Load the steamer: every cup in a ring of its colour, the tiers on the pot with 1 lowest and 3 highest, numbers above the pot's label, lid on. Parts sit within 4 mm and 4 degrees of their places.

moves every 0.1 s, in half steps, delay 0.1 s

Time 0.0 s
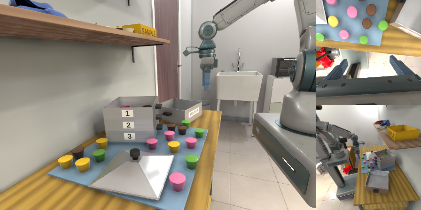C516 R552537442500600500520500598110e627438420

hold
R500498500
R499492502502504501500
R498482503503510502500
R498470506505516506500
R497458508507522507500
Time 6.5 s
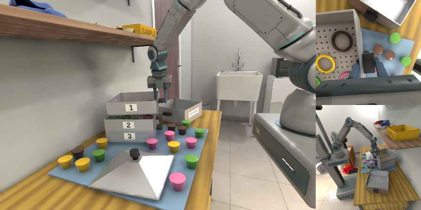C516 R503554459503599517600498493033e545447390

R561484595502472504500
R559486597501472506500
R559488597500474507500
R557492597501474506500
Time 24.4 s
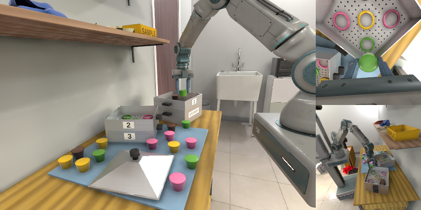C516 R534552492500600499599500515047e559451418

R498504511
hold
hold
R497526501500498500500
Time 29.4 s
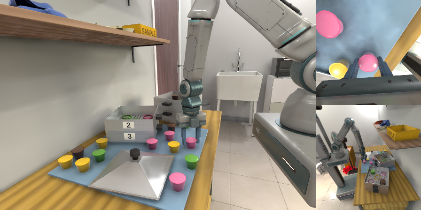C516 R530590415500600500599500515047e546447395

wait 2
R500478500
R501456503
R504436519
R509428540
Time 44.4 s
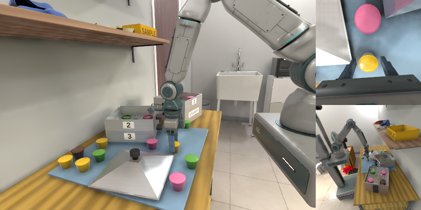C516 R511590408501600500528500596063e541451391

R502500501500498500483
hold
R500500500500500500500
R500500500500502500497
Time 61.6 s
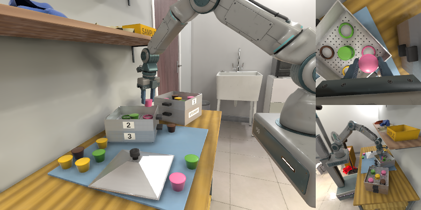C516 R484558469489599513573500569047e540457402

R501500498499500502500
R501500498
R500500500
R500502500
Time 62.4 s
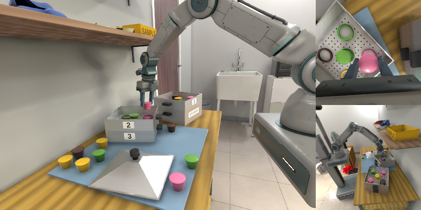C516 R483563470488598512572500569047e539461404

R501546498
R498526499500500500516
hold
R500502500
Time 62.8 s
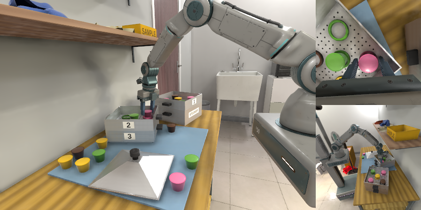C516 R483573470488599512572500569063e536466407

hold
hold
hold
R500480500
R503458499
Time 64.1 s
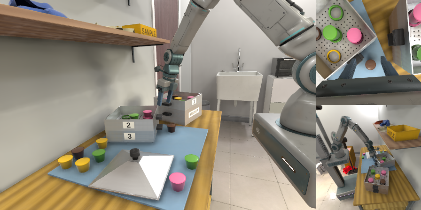C516 R507559463477595520566500575063e555443400

R540580477511490512500
R511582484509490511500
R492572490508492510500
R487552494506494509500
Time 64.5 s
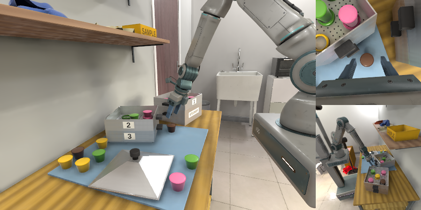C516 R514575459467591525560500580063e566444415

R489528495
R494510498
hold
hold
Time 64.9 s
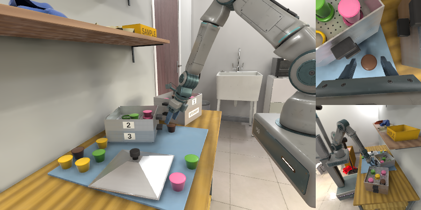C516 R512581458464590526558500581063e568449423

R502524501
R502544501498502499500
R502548501
R498532499
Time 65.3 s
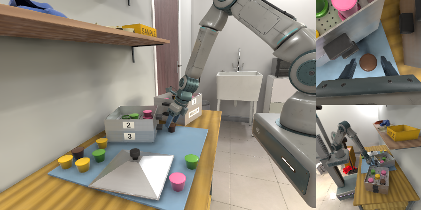C516 R513586459465590526559500581063e567453426

R499518497
hold
hold
R500498500500500500482
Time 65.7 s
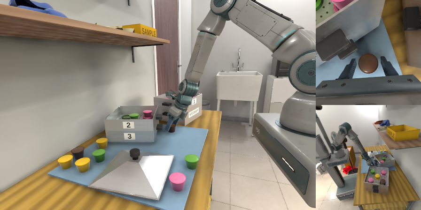C516 R513590458465590526559500581063e566456429

hold
hold
hold
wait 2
R500476500
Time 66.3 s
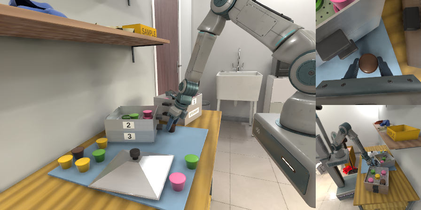C516 R513590458465590526559500581047e566456429

R503452499
R508424491500504500500
R513410482500508500500
R500398476500512500500
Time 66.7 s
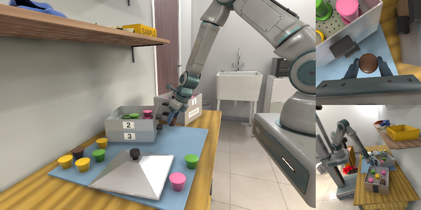C516 R514578457465590526561500579047e567449423

R480398472500514500500
R452414474500514500500
R433432478500514500500e447484390
R416450481501514498500e439504409
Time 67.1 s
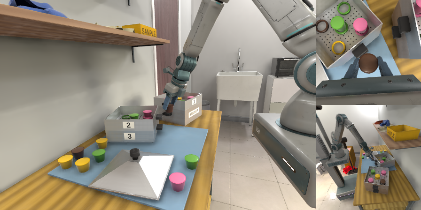C516 R508559452467590529568501574047e565436399

R400464482501514498500
R389480482501514498500
R385494484500514500500
R384504485500514500500
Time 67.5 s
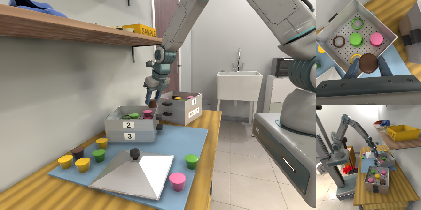C516 R487553449471590532575500566047e551440383

R384510488502512501500
R389516489502510501500
R395520490500510500500
R411520495500510500500
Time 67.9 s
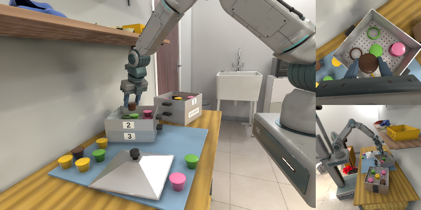C516 R464555446474590535580500560047e535454374

R429518494
R456510496501504503500
R481504499
hold
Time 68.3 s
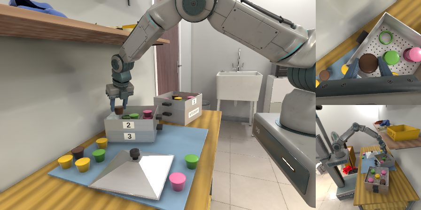C516 R451558445476590536583500556047e526466373

hold
hold
hold
R500524500
R500552500
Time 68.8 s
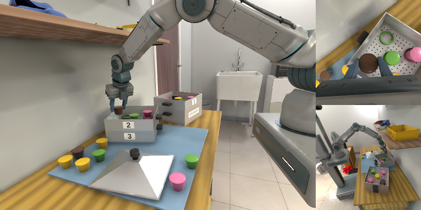C516 R450558445475590536583501556047e525466373

R499568502
R499562502
R502544501
R501526498500500500516
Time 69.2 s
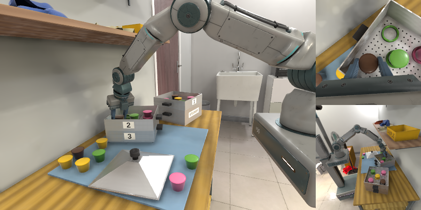C516 R450571446475590536583500556047e522472375

hold
hold
hold
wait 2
R500478500
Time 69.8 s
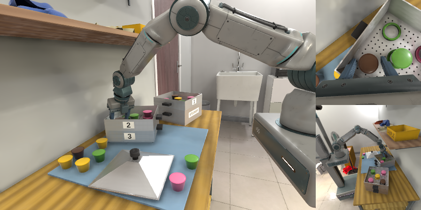C516 R450573446475590536583500556063e521474375

R499454497
R496432485497502498500
R489430463492506494500
R477450431488510492500
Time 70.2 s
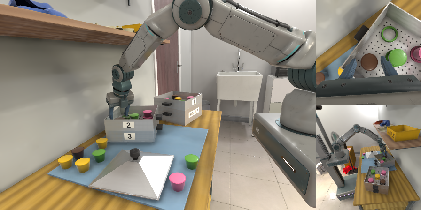C516 R450565444476591535583500556063e523470374

R469480404485510490500
R464506390484512489500
R464520387482512487500e479544464
R464530387481512489500
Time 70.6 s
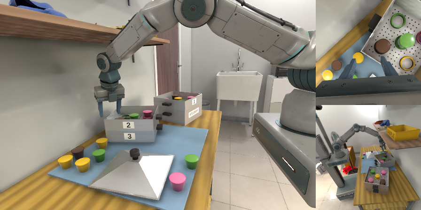C516 R444559427484595527587500549063e523471367

R464536390481512489500
R466542394482512490500
R468550398481512492500
R469554404481512492500
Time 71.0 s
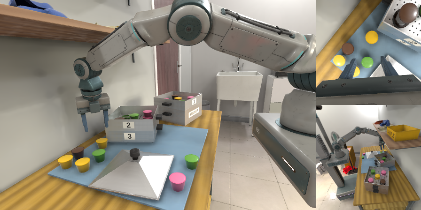C516 R436566404494599516591499542063e518482362

R473556416481512492500
R480554440483510493500
R488546460486508495500
R494526481
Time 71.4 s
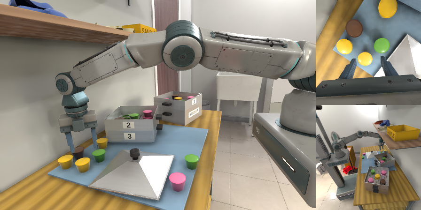C516 R431578387500600503594499534063e513497363

R497510493
R500500500499500502500
hold
hold
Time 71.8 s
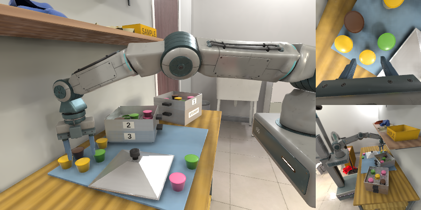C516 R430581384501600500595499532063e513501364

R498524499
R497544498
R497548498
R498532499
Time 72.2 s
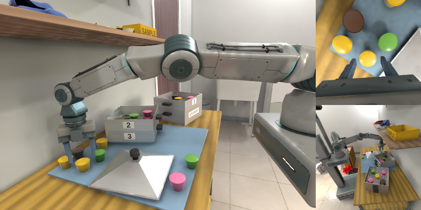C516 R430586384500600500595500532063e512504365

R500516500
hold
hold
R500498500500498500483
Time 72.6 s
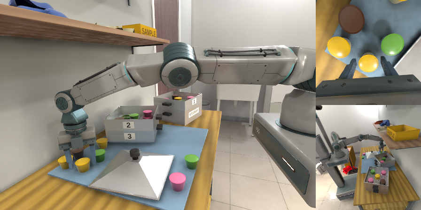C516 R429590384500600500595500532063e512508366

hold
hold
hold
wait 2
R500480500
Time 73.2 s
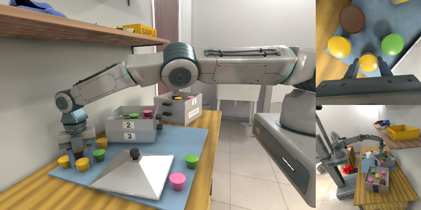C516 R429590384500600500594500533047e512508366

R503458499
R519438496
R542432495500496500500
R564428496500492500500e534376451
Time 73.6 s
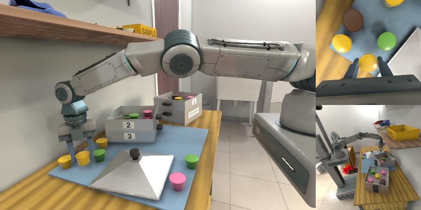C516 R432581383500600500594500533047e513500364

R580432500500490500500e545376453
R589438508500490500500
R595444517500490500500
R594452529501490498500
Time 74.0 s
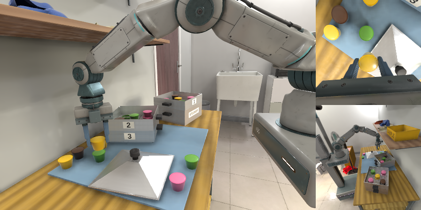C516 R448568384499600500592501540047e521475355

R592458539501490498500
R588464551501488498500
R583470562498488499500
R574476576498490499500
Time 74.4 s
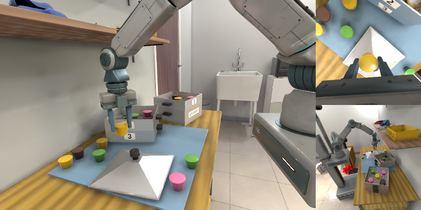C516 R467559392499600500588501547047e533457355

R563482588501490498500
R551488596501490498500
R537494601500490500500e502496550
R522498605500490500500
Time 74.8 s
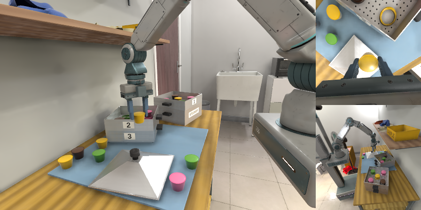C516 R480556410500600500585500553047e539449365

R512502606500488500500
R501504600501488498500
R492508592500490500500
R486510570500492500500
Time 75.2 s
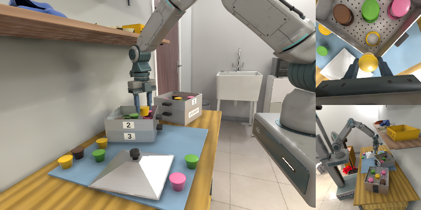C516 R482557431500600500580500560047e536452377

R486510551500494500500
R492506529
hold
hold
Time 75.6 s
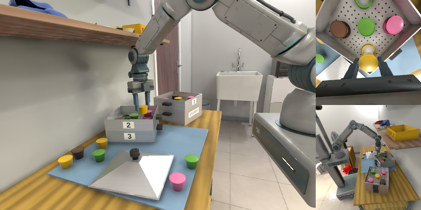C516 R480558441500600500578500563047e534457385

hold
hold
R500526500
R500554500
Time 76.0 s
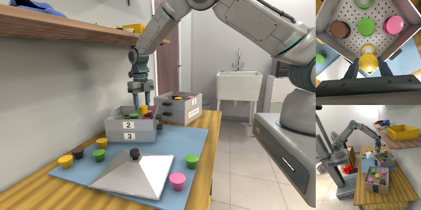C516 R480559441500600500578500563047e534457385

R501570498
R501564498
R501544498
R500524500500500500516
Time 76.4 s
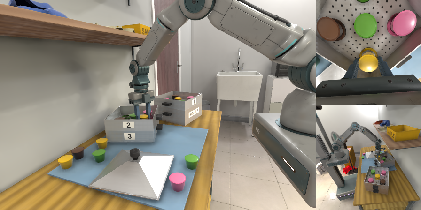C516 R480572440500600500578500563047e530463387

R500508500
hold
hold
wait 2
R500478500
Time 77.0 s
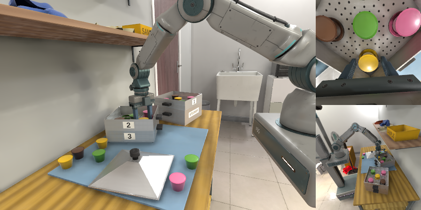C516 R480574440500600500578500563063e529464387

R498454499
R490434490502494504500
R476430479507490507500
R453446453512484511500e511472449
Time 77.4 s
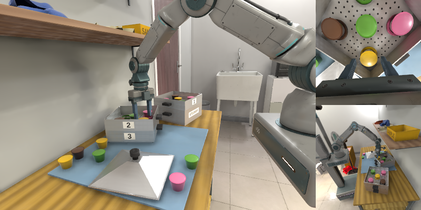C516 R479566440499600500577500564063e532460386

R433470432514478512500e500486440
R422494419514476515500
R419508420513476516500
R422522419513476516500
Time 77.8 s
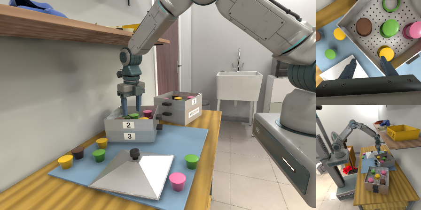C516 R467558428490599509567500574063e533456375

R423534422512474518500
R426544424512476518500
R430552429511476520500
R438560435511476520500
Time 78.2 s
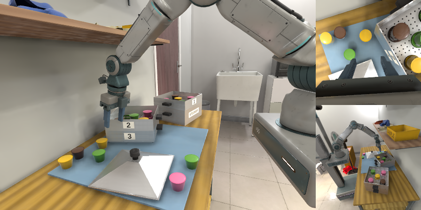C516 R450565412476596515553500585063e529460367

R447562446508476520500
R463556462506480516500
R476548479504486512500
R490528490503492507500
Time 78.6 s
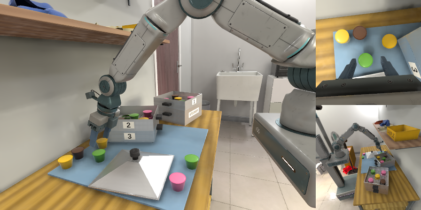C516 R439577400462591516539500592063e524468364

R497510498
hold
hold
R501524498
